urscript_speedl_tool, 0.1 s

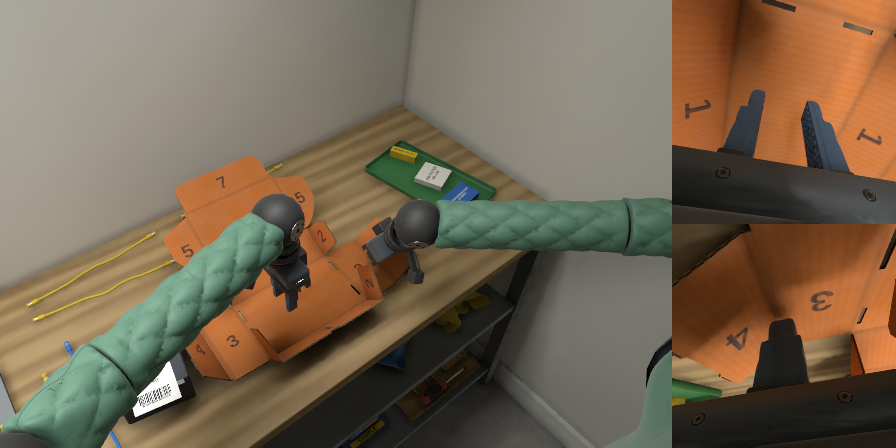R 88 887 773, -32 85 41, -79 0 -62, 0. L -90 843 623, 0 100 0, -61 0 79, 33. Base. Camera 920, 1 72 70, 100 -1 0

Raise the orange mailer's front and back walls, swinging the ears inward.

speedl(in_tool([-0.007, -0.009, -0.108, 0.05, 0.06, 0.07]), a=5) # right
rq_move(255) # right
speedl(in_tool([0.009, 0.027, -0.036, 0.07, -0.01, 0.00]), a=5) # left
rq_move(177) # left
set_base([0.000, 0.000, 0.00])
